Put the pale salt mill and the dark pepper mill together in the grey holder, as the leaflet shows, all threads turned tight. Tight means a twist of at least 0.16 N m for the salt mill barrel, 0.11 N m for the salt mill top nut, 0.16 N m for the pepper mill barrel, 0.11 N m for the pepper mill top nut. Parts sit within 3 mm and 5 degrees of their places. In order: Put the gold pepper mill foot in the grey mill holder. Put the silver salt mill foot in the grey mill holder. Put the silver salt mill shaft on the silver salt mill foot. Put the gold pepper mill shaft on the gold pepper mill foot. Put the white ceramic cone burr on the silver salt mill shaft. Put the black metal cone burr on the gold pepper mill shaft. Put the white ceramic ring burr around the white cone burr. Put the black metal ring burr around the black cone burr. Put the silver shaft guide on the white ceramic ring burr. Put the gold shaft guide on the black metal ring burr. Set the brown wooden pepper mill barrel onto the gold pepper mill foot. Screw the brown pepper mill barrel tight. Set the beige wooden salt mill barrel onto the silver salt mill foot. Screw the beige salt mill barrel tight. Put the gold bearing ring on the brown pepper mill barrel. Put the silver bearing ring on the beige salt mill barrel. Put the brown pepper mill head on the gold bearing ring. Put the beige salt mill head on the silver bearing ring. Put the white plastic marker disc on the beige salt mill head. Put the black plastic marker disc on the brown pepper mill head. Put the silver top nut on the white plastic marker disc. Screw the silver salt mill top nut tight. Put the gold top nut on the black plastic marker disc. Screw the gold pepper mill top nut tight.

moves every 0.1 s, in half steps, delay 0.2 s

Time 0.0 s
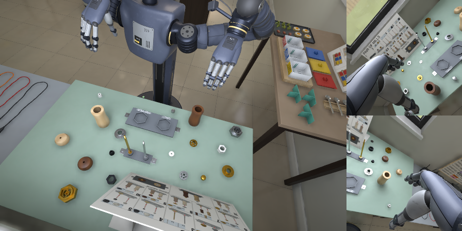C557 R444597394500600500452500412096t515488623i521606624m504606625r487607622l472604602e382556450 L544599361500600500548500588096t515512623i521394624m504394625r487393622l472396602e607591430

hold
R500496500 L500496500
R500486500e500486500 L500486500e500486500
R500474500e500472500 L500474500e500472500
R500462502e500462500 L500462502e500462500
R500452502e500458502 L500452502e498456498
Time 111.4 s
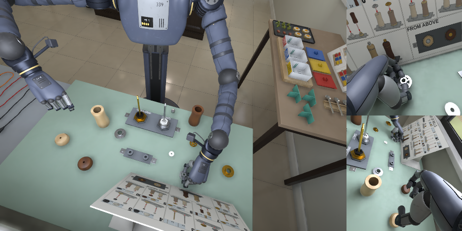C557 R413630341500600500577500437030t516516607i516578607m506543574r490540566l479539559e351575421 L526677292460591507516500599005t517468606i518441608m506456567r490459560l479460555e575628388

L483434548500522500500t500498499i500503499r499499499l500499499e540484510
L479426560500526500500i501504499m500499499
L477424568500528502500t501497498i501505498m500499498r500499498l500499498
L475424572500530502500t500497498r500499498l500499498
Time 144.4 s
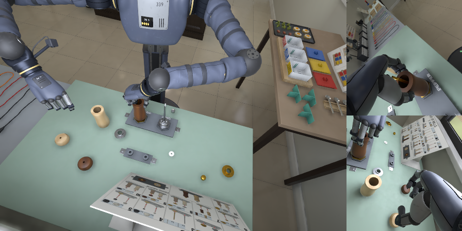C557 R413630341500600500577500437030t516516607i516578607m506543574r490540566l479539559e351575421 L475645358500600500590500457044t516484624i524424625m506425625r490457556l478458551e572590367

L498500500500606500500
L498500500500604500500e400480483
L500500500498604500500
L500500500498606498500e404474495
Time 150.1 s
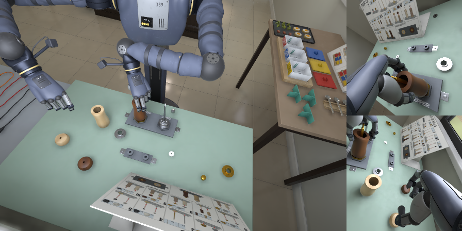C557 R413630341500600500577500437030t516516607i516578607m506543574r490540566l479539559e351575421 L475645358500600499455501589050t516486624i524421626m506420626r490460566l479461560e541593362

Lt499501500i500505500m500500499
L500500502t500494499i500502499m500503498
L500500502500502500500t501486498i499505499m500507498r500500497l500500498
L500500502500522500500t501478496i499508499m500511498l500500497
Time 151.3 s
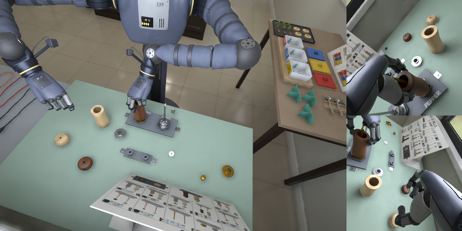C557 R413629341500600500577500437030t516516607i516578607m506543574r490540566l479539559e351575421 L475645358501600500560499580044t516483624i524424625m506424625r491460559l479461554e565579363

L500500500502576502500
L500500498502562502500t500479496r499499499l500499499
L500500500502556500500
L500500498500556500500
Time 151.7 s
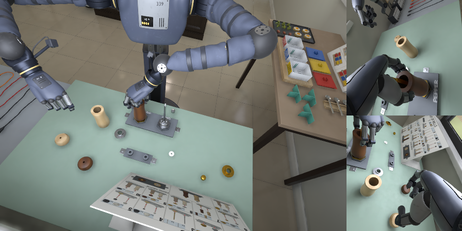C557 R413630341500600500577500437030t516516607i516578607m506543574r490540566l479539559e351575421 L475645359501600500595499530044t516483624i524424625m506424625r491459557l479460552e573570366

L500500498500558502500r500498499l500499499e504550498
L500500500500560502500e510592500
L500500500500562502500e502602502
L500500500500576500500e470590496
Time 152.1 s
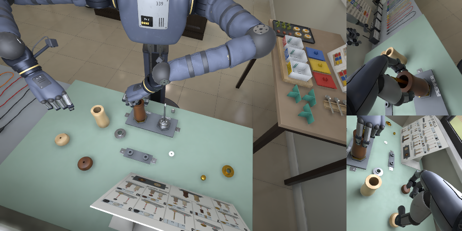C557 R413630341500600500577500437030t516516607i516578607m506543574r490540566l479539559e351575421 L475645359500600500599500489044t516484624i524424625m506424625r490458556l478459551e572569366

L498500500500594498500
L498500500500606500500
L498500500500610500500
L500500500500610498500e400498485
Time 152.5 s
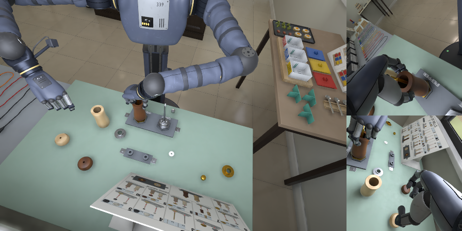C557 R413629341500600500577500437030t516516607i516578607m506543574r490540566l479539559e351575421 L475645358500600499576500435044t516484624i524424625m506424625r490457556l478458551e567587365

L500500500500608498500
L498500500500608498500e398486495
L498500500500610498500
L500500500498610498500e414480503
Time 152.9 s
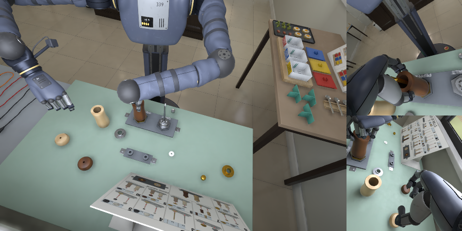C557 R413630341500600500577500437030t516516607i516578607m506543574r490540566l479539559e351575421 L475645358499600500507500400044t516484624i524424625m506424625r490457556l478458551e547588362

L500500500498608498500t499479496m501510498
L500500500498578498500
L500500500498536498500
hold
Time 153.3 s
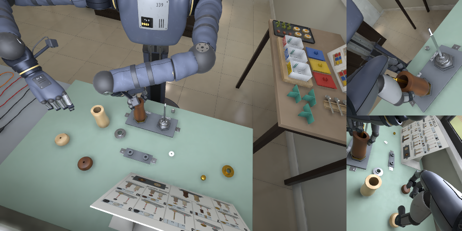C557 R413630341500600500577500437030t516516607i516578607m506543574r490540566l479539559e351575421 L474645359499600501435500424044t516483624i524424625m506424625r490457556l478458551e530585362

hold
L500500500498498498500t499481497i499509499m500510498
Lt500492499i500504500m500505499
L500500500500498500500t501500500i500499500m500499500
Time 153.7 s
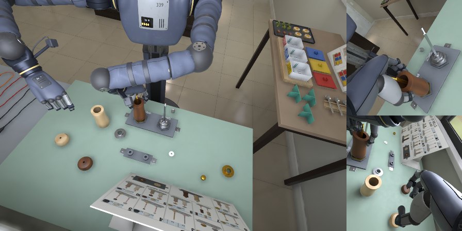C557 R413630341500600500577500437030t516516607i516578607m506543574r490540566l479539559e351575421 L475645359500600500429500429044t515483624i524424625m507424626r490457556l478458551e528584362

Lt500502500i500498500m500498500
L500500500500498500500t500503500i499497500m500497500
L500500500500490500500t500504500i500497500m500497500
L500500500500454500500t500505500i500495500m500495500r500502502l500501501e520502496
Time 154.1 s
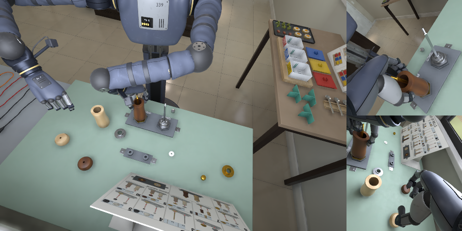C557 R413630341500600500577500437030t516516607i516578607m506543574r490540566l479539559e351575421 L475645359500600500430500428048t516485624i524422625m507422626r490457556l478458551e528584362

L500500500500414500500i500496500r500503504l501502505
L502500498500396500500t500502500r500502506l500501504
L504500500500392500500l500501503e586516497
L504500500500392502500r500500502l500500502
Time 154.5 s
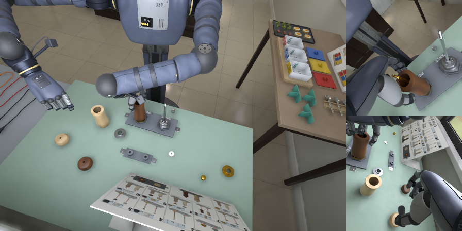C557 R413630341500600500577500437030t516516607i516578607m506543574r490540566l479539559e351575421 L474645359500600500466500406058t515490624i524417625m507417626r490460559l478460554e532586362

L502498500500392502500r500500502e600508505
L500500502500392500500r500500502
L500500502500392500500r500500502l500500502
L502500500500392502500r500500502e596490521
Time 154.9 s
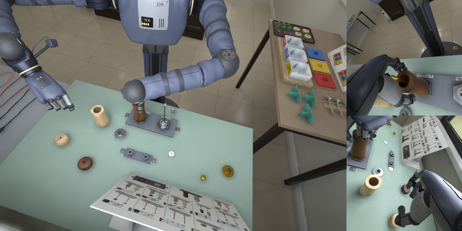C557 R413630341500600500577500437030t516516607i516578607m506543574r490540566l479539559e351575421 L475645358501600500543499410059t515490624i524417625m507416626r490460563l478460556e551589362

L502498500500396502500r500500502e582468519
L500498502500410502500r500500502l501500501e556452513
L500500502498424502500
L500500500498432502500l501500501
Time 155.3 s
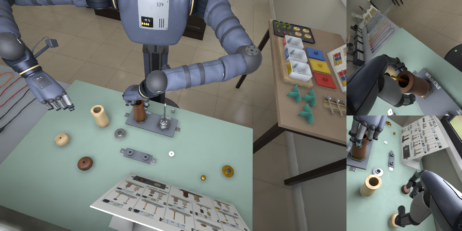C557 R413630341500600500577500437030t516516607i516578607m506543574r490540566l479539559e351575421 L475645358501600500594499465059t515490624i524417625m507416626r490460565l478460558e570586365

L500500502500434502500l500501501e508454502
L502500502500436500500
L500498502500438500500
L500500502500434500500
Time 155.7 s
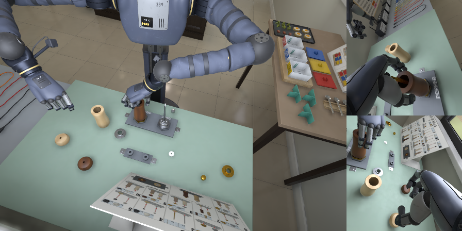C557 R413630341500600500577500437030t516516607i516578607m506543574r490540566l479539559e351575421 L475645358500600500599500514059t515490624i524417625m507416626r490460566l479461559e575576367

L500500500500422500500
L498500498500410500500
L498498498498400500500e442544483
L498500500498396500500
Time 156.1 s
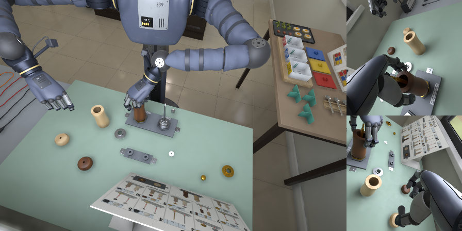C557 R413630341500600500577500437030t516516607i516578607m506543574r490540566l479539559e351575421 L475645359501600501578499562059t515490624i524417625m507416626r490460566l478461559e574580366

L498500500498392500500e402538483
L500500500500390498500
L500500502500392498500e392514491
L500502504502398498500e396476491
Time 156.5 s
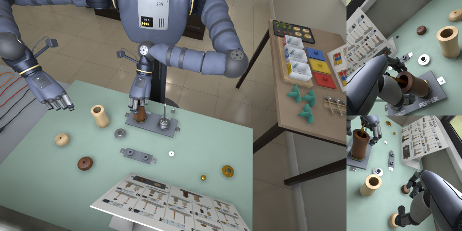C557 R413630341500600500577500437030t516516607i516578607m506543574r490540566l479539559e351575421 L475645358499600500513500599059t515490624i524417625m507416626r490460566l478461559e559589363

L500500500500432496500e430468493
L500498500500472496500
hold
hold
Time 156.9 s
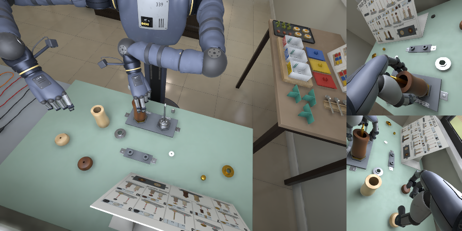C557 R413630341500600500577500437030t516516607i516578607m506543574r490540566l479539559e351575421 L474645358500600500455500589059t515490624i524417625m507416626r490460566l478461559e541588361

hold
L500500500500500500500
Lt500495500i500505500m500506500
Le498486498
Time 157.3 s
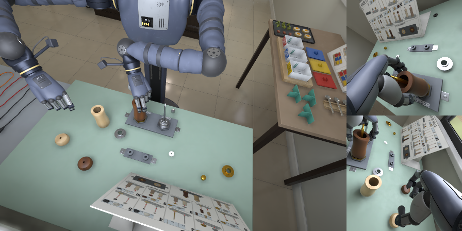C557 R413629341500600500577500437030t516516607i516578607m506543574r490540566l479539559e351575421 L475645358500600500454500589059t515490624i524417625m507416626r490460566l478461559e540588361

L502500502500502500500i500505500m500506499
L502500500500504500500t500496500i500505500m500506499
Lt499496500i500505500m500501500
L500500500500502500500t499501500i500505500
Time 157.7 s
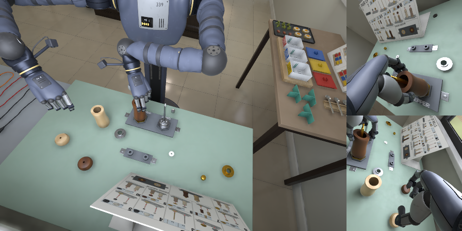C557 R413630341500600500577500437030t516516607i516578607m506543574r490540566l479539559e351575421 L475645358500600500455500589049t516486624i524422625m507422626r490460566l478461559e540586361

L500500502500502500500t500497500i500501500m500502500
L500500502500502500500t501489498i499505499m500506498r500500498l501499498
L500500502500522500500t501480496i499508498m499510497r500500497e512484498
L500500500500562500500t501480496i499510498m499511497l501500497
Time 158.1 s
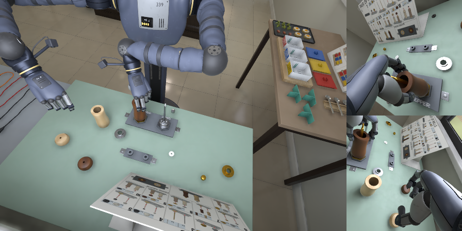C557 R413630341500600500577500437030t516516607i516578607m506543574r490540566l479539559e351575421 L475645358500600500456500590048t515486625i524424626m507423626r490460566l478461559e540586361

L500500500500594500500t501480496i499511498m500512497r500500497l500500497e574456499
L502500500500606500500r500500497
L502500500502608500500r500500497l500500498e598462511
L500500500502608502500r500500497l501499498e592464519
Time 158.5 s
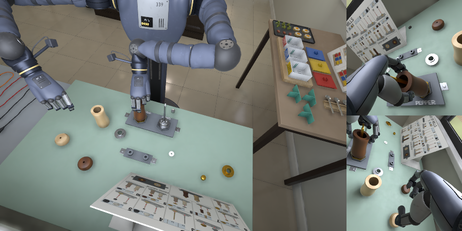C557 R413629341500600500577500437030t516516607i516578607m506543574r490540566l479539559e351575421 L474645359501600500505500600044t516484624i523424625m506424625r490460562l479461556e549580361

L500500500500606502500
L502500502500604502500t500479496r500499497l500499498e556452521
Re498498500 L500500500502594500500
L500500500502570502500
